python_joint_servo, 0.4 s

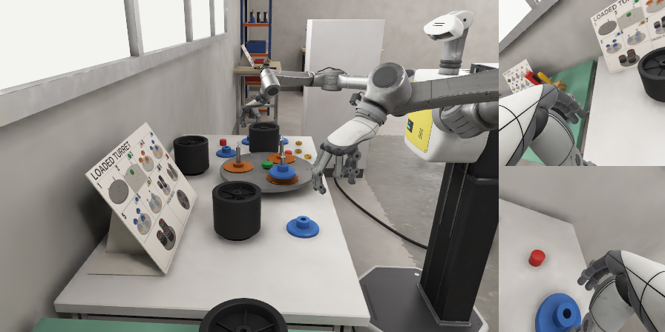R joints 64 63 -52 75 -129 77 -118, 750 -414 86, 0 0 -100, 80 -60 0, 67, tips 12 9 134, 26 92 135, 7 93 135, -11 43 71. L joints 43 118 -45 128 74 -61 75, 502 550 235, 0 0 -100, -84 -54 0, 71, tips 12 -8 134, 26 -94 135, 7 -94 136, -11 -44 71. Torso joints 669. Base. Camera 645 1282 568, 6 -92 -38, -100 -6 0
right.servo_j([1.122, 1.104, -0.909, 1.306, -2.245, 1.352, -2.060])
right.gripper.move(0.067)
right.move_thumb(0.012, 0.009, 0.134)
right.move_index(0.026, 0.092, 0.135)
right.move_middle(0.007, 0.093, 0.135)
right.move_ring(-0.011, 0.043, 0.071)
left.servo_j([0.752, 2.065, -0.789, 2.242, 1.283, -1.059, 1.307])
left.gripper.move(0.071)
left.move_thumb(0.012, -0.008, 0.134)
left.move_index(0.026, -0.094, 0.135)
left.move_middle(0.007, -0.094, 0.136)
left.move_ring(-0.011, -0.044, 0.071)
torso.move(0.669)
base.move(0.000, 0.000, 0.000)

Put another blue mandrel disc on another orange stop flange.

right.servo_j([1.064, 1.081, -0.934, 1.299, -2.284, 1.284, -2.019])
right.gripper.move(0.036)
right.move_thumb(0.015, 0.025, 0.134)
right.move_index(0.026, 0.075, 0.135)
right.move_middle(0.007, 0.075, 0.135)
right.move_ring(-0.011, 0.044, 0.072)
left.move_thumb(0.011, -0.008, 0.134)
left.move_index(0.026, -0.095, 0.135)
left.move_middle(0.007, -0.094, 0.135)
left.move_ring(-0.011, -0.044, 0.070)
